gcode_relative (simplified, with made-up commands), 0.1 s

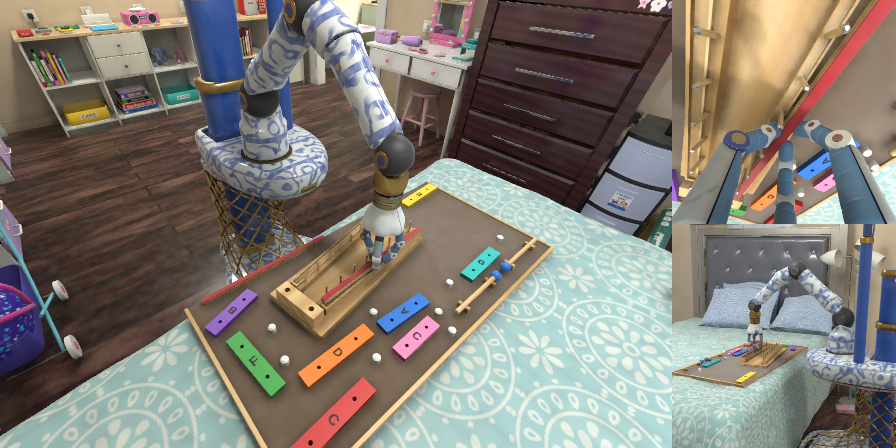R 573 -26 70, 2 -5 -100, 100 7 2, 16, tips 0 -11 148, 14 12 148, -15 12 148. Base. Camera 900 -440 597, -58 51 -64, 65 76 1

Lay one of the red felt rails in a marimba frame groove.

G91 G1 X0.0 Y0.0 Z0.0 A0.0 B0.0 C0.0 S3.3
M100 (thumb) 0.0 1.4 -2.0
M100 (index) 3.2 -2.0 -1.2
M100 (middle) 0.0 -2.0 -1.3
